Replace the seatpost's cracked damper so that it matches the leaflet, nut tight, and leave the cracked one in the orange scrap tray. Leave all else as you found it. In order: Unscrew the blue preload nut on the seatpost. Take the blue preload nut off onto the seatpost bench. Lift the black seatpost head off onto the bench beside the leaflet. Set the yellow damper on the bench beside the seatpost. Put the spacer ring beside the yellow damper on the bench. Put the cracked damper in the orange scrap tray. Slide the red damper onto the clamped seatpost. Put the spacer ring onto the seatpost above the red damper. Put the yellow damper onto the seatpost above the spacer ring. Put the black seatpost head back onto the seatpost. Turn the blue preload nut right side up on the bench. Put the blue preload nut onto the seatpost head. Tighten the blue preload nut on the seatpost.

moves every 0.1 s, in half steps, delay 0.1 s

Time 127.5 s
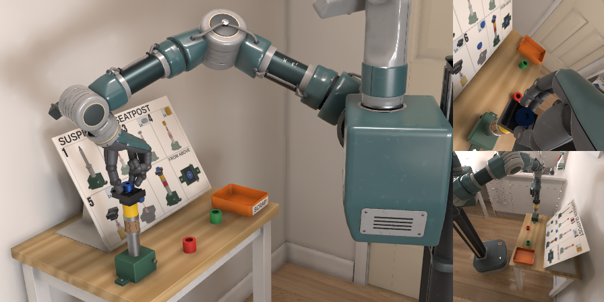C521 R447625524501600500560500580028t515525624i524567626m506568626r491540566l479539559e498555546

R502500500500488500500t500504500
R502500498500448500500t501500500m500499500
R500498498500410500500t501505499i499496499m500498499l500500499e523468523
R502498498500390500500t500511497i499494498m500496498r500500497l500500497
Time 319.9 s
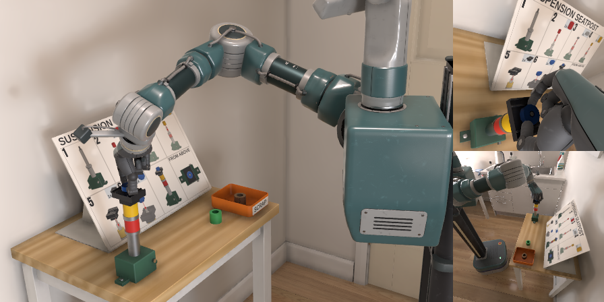C521 R447629524500600500468499595011t515529607i519565608m506545563r490543556l478542551e502564566

R502496500498508498500
R502496500498516498500e497490486
R502496500498520500500
R502496500498520500500e497486482
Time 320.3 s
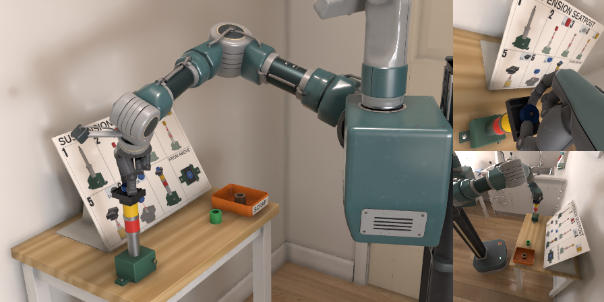C521 R447629524500600500473500596011t515529607i519565608m506545563r490543556l478542551e502563565

R502496500498520500500
R502496500500520500500e495488482
R502496500500516500500
R502496500498512500500
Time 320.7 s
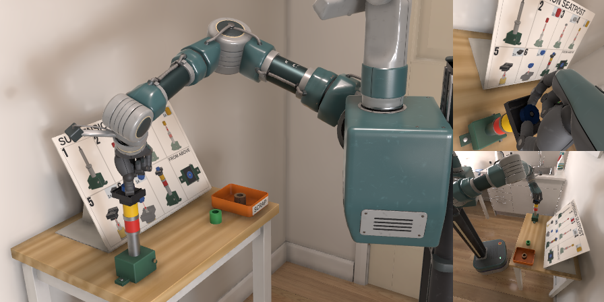C521 R447629524500600501485499599011t515529607i519565608m506545563r490543556l478542551e501561561

R502496500498510500500e498496492
R502494500498510500500t509525485i504476485
R502494500498510500500
R502494500498510500500
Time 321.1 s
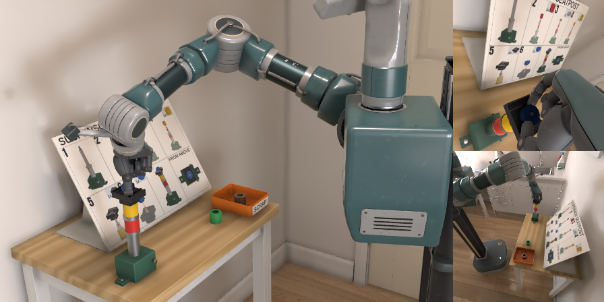C521 R447629524500600501492499600011t514529607i519565608m506545563r490543556l478542551e501560559

R502496500498508500500
R502498498500498500500
hold
hold
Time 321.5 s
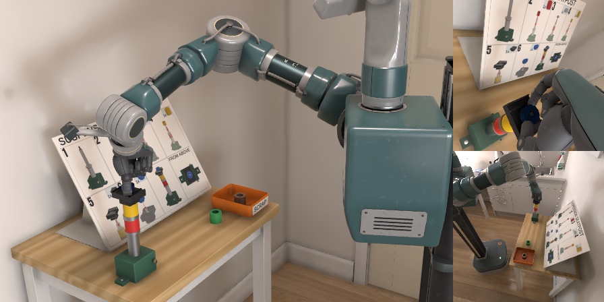C521 R447629524500600501493499600011t515529607i518565608m506545563r490543556l478542551e500560559

hold
hold
R502498498498510500500
R502496498496518500500e497494488
R502496498496520500500
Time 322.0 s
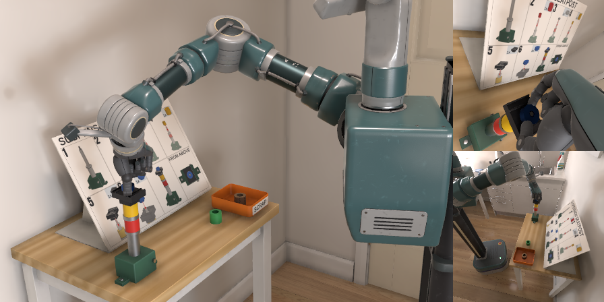C521 R447629524500600501494499600011t515529607i518565608m506545563r490543556l478542551e500560559

R502496498498518502500t509526485i504477486e499490484
R502496498498512500500
hold
R500496498498504500500
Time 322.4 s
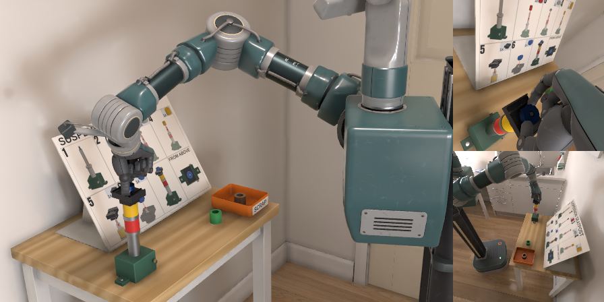C521 R447629524500600500504500600011t515529607i519565608m506545563r490543556l478542551e500558556

hold
Rt508520489i502481490
Rt503507497i500493497
R498496500t499499500i498500500
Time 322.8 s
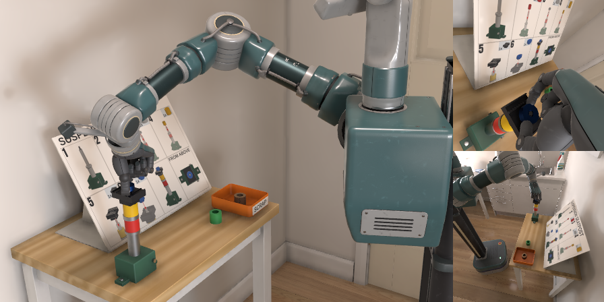C521 R447629524500600500505500600011t516528607i523564609m506545563r490543556l478542551e500558556

Rt498499500i496502500
Rt500498500i499502500
Rt501498500i500503500
Rt501495500i500506500m500500502r500499501l500499501
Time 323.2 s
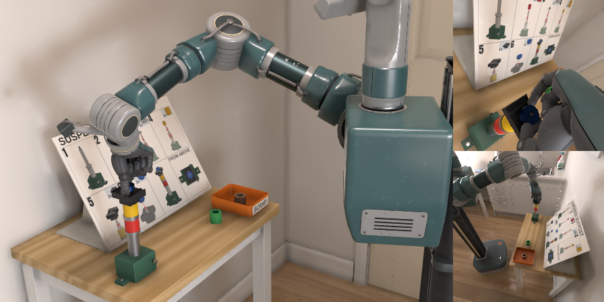C521 R447629524500600500506500600015t514526608i519567609m506545563r490543556l478542551e500558556

Rt502492498i499507499m500499506r500499502
Ri498504499m500498507r500498506l500499504
Rt501498499m500499507r500499504
R502496496t501501500m500500505r500499506l501499506
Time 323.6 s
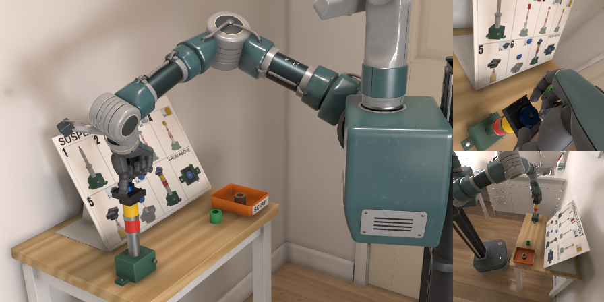C521 R446629524500600499506501600025t516519606i517573608m506543569r490541560l478540553e500558556

R502474496m500501504r500499505
R502448496l501499504e512472495
R506424498m500500501r500500502e523446487
R514414499e531442489
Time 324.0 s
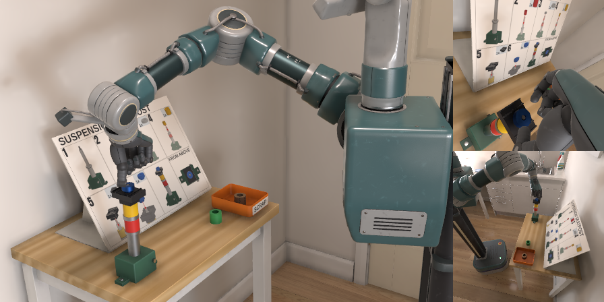C521 R447622524500600499506501600024t517520606i517573608m506544574r490540565l479539559e502555556

R530422497500490500500e536452508
R548444498500478500500e545452520
R562462499500472500500e555448525
R568474497500468500500e555458531
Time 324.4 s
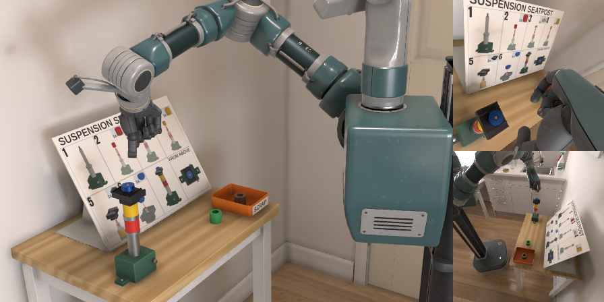C521 R454607524500600499495501600023t517520606i517573608m506544574r490540566l479539559e510543557

R570480495500468498500
R568480497500468498500
R564482497500470498500
R554486497500474500500
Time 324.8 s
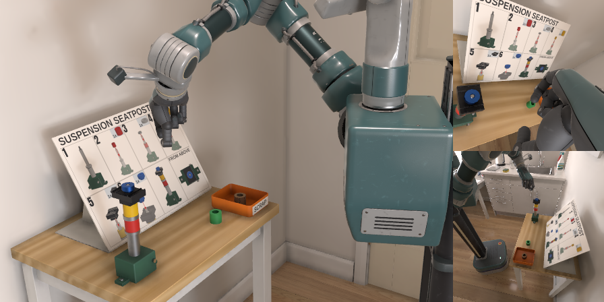C521 R469603525500600499472501596023t517520606i517573608m506544574r490540566l479539559e521536565

R532492497500486500500
hold
hold
R500500496
